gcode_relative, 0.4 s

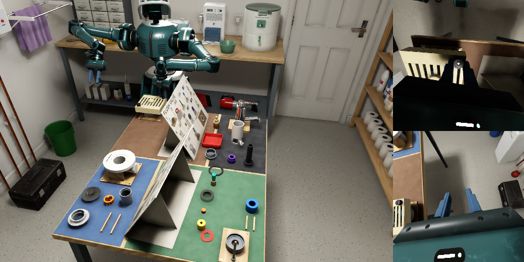R 488 -242 205, 65 4 -76, 7 -100 0, 35. L 396 151 109, -3 0 -100, 12 99 -1, 23. Base. Camera 1856 712 957, -79 -19 -58, -23 97 0

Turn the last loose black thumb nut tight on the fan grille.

T2 G91 G1 X0.1 Y-0.3 Z-0.1 A-0.4 B-0.1 C-11.8 S13.1
